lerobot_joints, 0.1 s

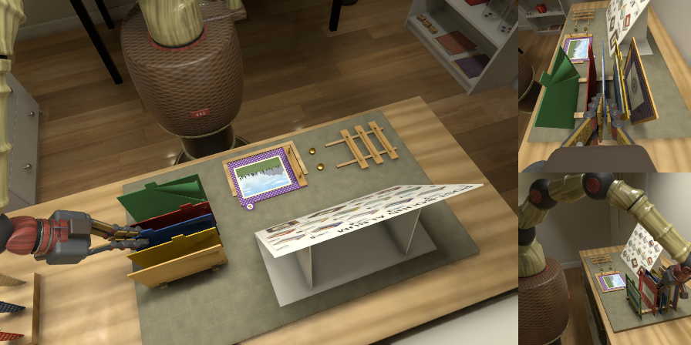R joints 32 45 26 64 32 75 -140, 619 -202 139, -6 64 -76, 100 4 -4, 4. Torso joints 287. Base. Camera 943 12 831, -51 11 -85, 28 96 -4
{"j1.pos": 32.2, "j2.pos": 44.8, "j3.pos": 25.7, "j4.pos": 63.5, "j5.pos": 32.2, "j6.pos": 75.3, "j7.pos": -140.4, "grip.pos": 3, "t1.pos": 287.2, "forward.pos": 0.0, "left.pos": 0.0, "turn_left.pos": 0.0}

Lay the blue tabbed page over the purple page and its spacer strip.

{"j1.pos": 32.2, "j2.pos": 44.2, "j3.pos": 25.6, "j4.pos": 63.8, "j5.pos": 32.1, "j6.pos": 75.8, "j7.pos": -140.1, "grip.pos": 0, "t1.pos": 287.3, "forward.pos": 0.0, "left.pos": -0.1, "turn_left.pos": 0.0}
